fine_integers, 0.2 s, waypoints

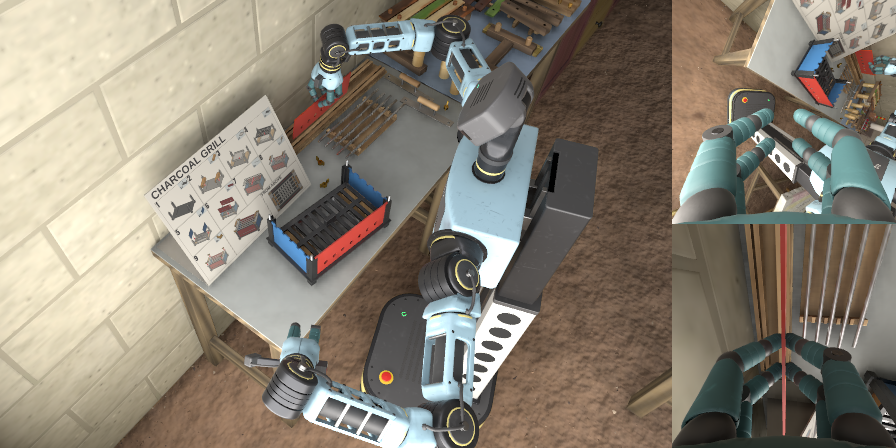R 527 -354 950, 15 -6 -99, -93 34 -16, 0, tips 19 -6 129, 19 6 130, -19 6 130, -19 -6 130. L 302 432 1100, 12 -63 -77, 14 -75 64, 20, tips 19 18 131, 19 -18 131, -19 -18 131, -19 18 131. Base. Camera 142 840 2157, 15 -54 -83, -95 -31 3
52675,-35429,94990,-17411,24962,-2009,0,1889,-588,12883,1857,616,13026,-1857,598,13031,-1857,-610,12975,30160,43209,110040,24375,2324,889,1976,1856,1762,13139,1857,-1834,13110,-1857,-1768,13096,-1857,1766,13098,0,0,0

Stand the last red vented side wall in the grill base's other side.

46950,-30272,96047,-17231,25139,-1737,0,1881,1927,11136,1857,-3288,9624,-1857,-3301,9628,-1857,3231,9683,30124,43219,110043,24377,2328,895,2010,1856,1758,13142,1857,-1845,13075,-1857,-1795,13105,-1857,1795,13107,10,8,0
